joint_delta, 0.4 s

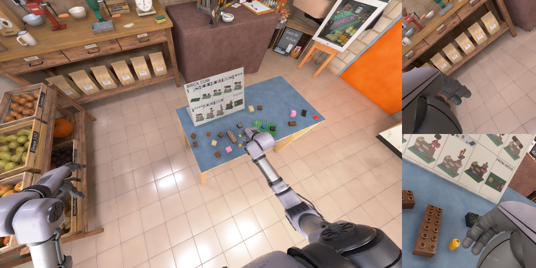R joints -7 23 103 6 -62 29, 449 -426 74, 0 0 -100, 93 -36 0, 42, tips 15 18 124, 23 75 126, 5 75 125, -11 40 66, -27 38 59. L joints 11 36 130 32 -97 22, 470 365 307, 0 0 -100, -100 0 0, 96, tips 15 12 123, 26 -105 124, 5 -106 125, -16 -106 122, -40 -102 103. Torso joints 528. Base. Head -23 62. Camera 219 -25 842, 43 -18 -88, -39 -92 0

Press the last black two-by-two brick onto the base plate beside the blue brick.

R662534291713564189499t500501500i500501500m500500500r500500499l500500500 L501499500500500499500 E501500
